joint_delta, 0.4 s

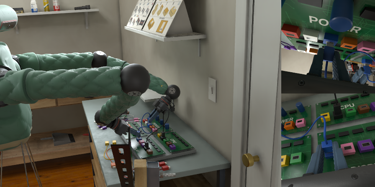R joints 96 28 -130 126 -164 81 122, 693 -54 74, 82 1 -57, 2 -100 1, 19. L joints 88 20 -112 63 -52 103 39, 825 110 76, -72 -1 -70, 0 -100 1, 19. Torso joints 776. Base. Camera 262 -1561 745, 28 92 -28, 95 -31 -5

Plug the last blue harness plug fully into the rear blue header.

R513484475494501492526481 L493495498488500502496481 B500500500
